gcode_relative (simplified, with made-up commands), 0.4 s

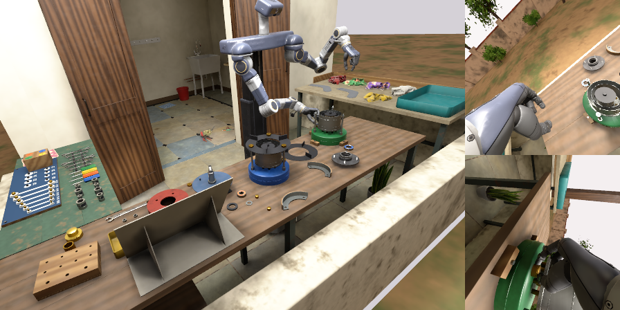R 298 234 79, 80 -18 -58, 23 97 1, 3, tips 9 33 123, 26 57 124, 6 44 65, -9 41 57, -21 41 52. L 368 411 422, 0 0 -100, -100 9 0, 16, tips 15 -25 124, 15 -68 126, 6 -44 75, -10 -40 66, -22 -39 60. Base. Camera 1405 -1135 782, -76 45 -47, 55 83 -9

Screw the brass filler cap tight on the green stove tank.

T1 G91 G1 X0.2 Y1.4 Z0.3 A0.1 B0.0 C-18.6 S0.0
T1 M100 (thumb) -2.9 -0.8 0.6
T1 M100 (index) -0.5 1.9 0.6
T1 M100 (middle) 0.0 1.0 -2.3
T1 M100 (ring) -0.9 0.8 -0.4
T1 M100 (little) -0.3 0.8 -1.0
T2 G91 G1 X0.7 Y-0.2 Z-0.2 A0.0 B0.0 C0.0 S15.7
